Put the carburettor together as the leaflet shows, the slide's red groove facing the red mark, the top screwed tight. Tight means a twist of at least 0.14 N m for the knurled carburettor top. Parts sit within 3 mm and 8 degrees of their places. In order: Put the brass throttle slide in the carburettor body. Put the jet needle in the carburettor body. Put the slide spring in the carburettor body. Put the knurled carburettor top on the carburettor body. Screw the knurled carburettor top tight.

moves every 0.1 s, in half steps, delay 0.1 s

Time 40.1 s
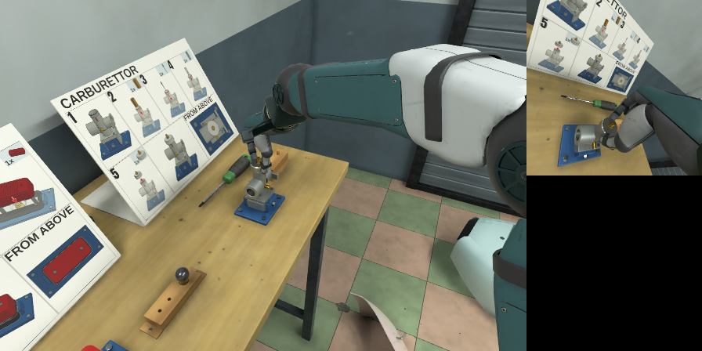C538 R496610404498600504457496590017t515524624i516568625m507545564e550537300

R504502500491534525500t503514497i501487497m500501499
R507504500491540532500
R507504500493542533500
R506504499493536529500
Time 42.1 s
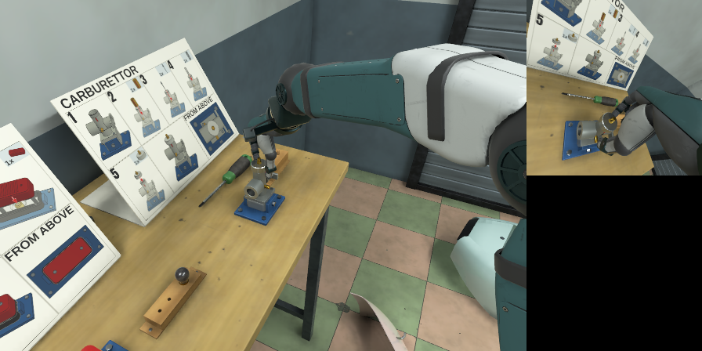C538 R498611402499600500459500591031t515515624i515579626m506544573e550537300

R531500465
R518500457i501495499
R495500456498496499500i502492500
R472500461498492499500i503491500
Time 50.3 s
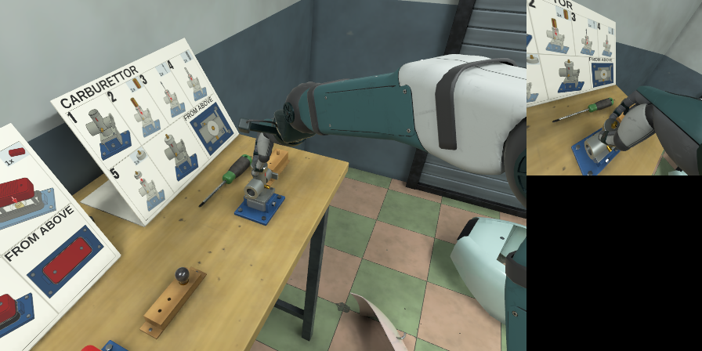C538 R495612403468595502497496600016t519525624i517568626m506544563e551536297

R504482500t497484500i499516500m500499505
R503466499501498498500t496482499i499518499m500500506
R505448492502492494500t498489500i500511500m500500506
R508434479501486487500t499497500i500502500m500501506
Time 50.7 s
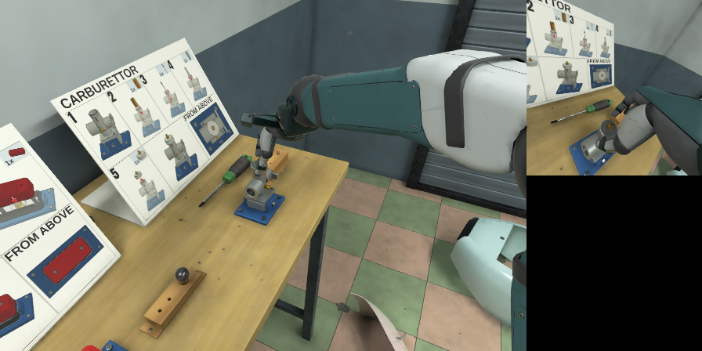C538 R496608403468595502496496600036t517512624i515582626m506543568e552535296

R512436465501478479500
R519446455503470473500m500500503
R520456449504466472500
R522460447502464471500
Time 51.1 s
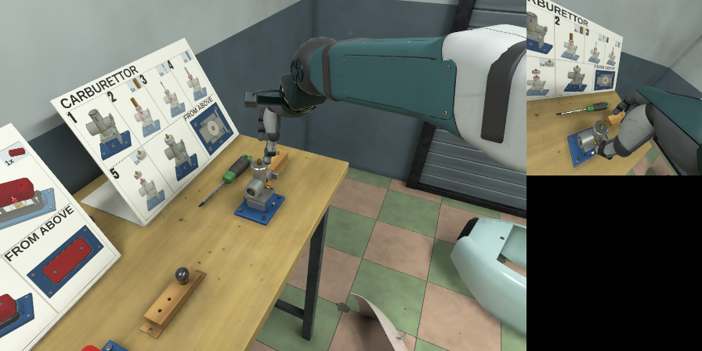C538 R500596397481598500480496598041t516508624i515585626m506544574e555533289

R516466456501470477500t499501500
R510476469501478484500
R505488484499488490500
hold
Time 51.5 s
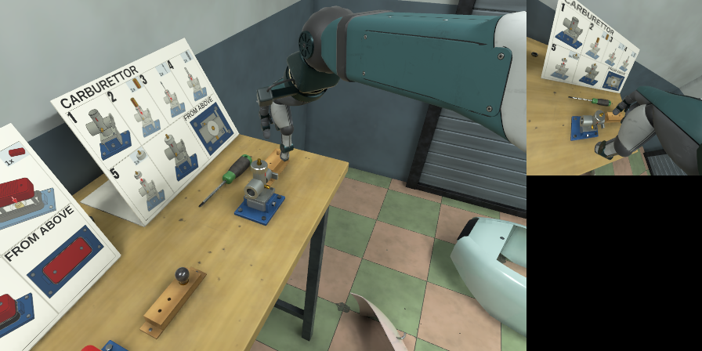C538 R504588387499600500458499591040t515509624i515585626m506543574e558532282

hold
hold
hold
hold
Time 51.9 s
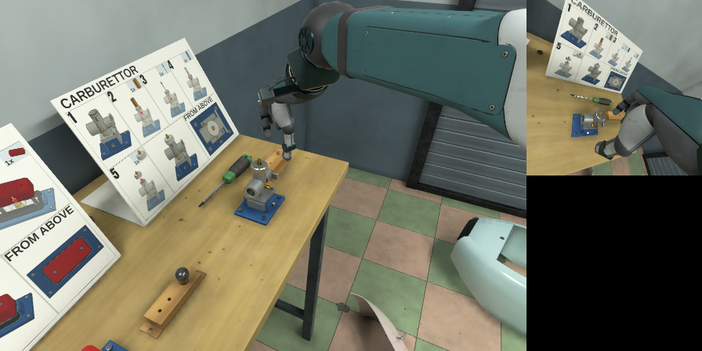C538 R504588387500600500457500590040t515509624i515585626m506543574e558532282

hold
hold
hold
hold
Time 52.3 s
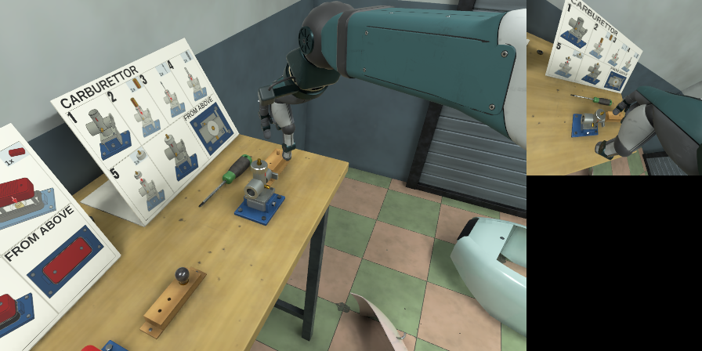C538 R504588387500600500458500591040t515509624i515585626m506543574e558532282

hold
hold
hold
hold
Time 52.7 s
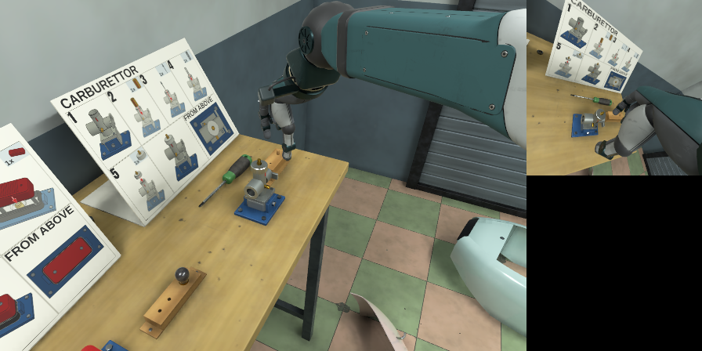C538 R504588387500600500458500591040t515509624i515585626m506543574e558532282

done
